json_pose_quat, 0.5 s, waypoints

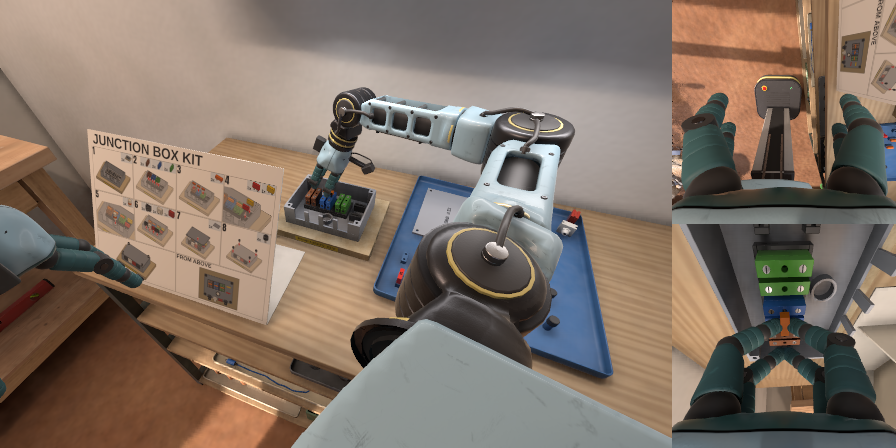R 423 -556 87, 32 10 -94, -18 98 4, 2, tips 18 -8 129, 19 10 130, -19 5 130, -19 -4 129. L 408 -53 266, 0 0 -100, 0 -100 0, 112, tips 19 66 131, 19 -66 131, -19 -66 131, -19 66 131. Base. Head -59 45. Camera 95 -72 546, 36 -60 -71, -86 -51 0
{"right": {"position": [0.423, -0.556, 0.087], "rotation": [0.164, -0.085, 0.982, 0.037], "gripper": 0.002, "thumb": [0.018, -0.008, 0.129], "index": [0.019, 0.010, 0.130], "middle": [-0.019, 0.005, 0.130], "ring": [-0.019, -0.004, 0.129]}, "left": {"position": [0.408, -0.053, 0.266], "rotation": [0.001, -1.000, 0.000, 0.001], "gripper": 0.112, "thumb": [0.019, 0.066, 0.131], "index": [0.019, -0.066, 0.131], "middle": [-0.019, -0.066, 0.131], "ring": [-0.019, 0.066, 0.131]}, "base": [0.000, 0.000, 0.000], "head": [-1.031, 0.786]}

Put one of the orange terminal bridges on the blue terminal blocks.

{"right": {"position": [0.423, -0.556, 0.084], "gripper": 0.000, "thumb": [0.018, 0.007, 0.123], "index": [0.019, -0.016, 0.115], "middle": [-0.019, -0.018, 0.116], "ring": [-0.019, 0.019, 0.115]}}
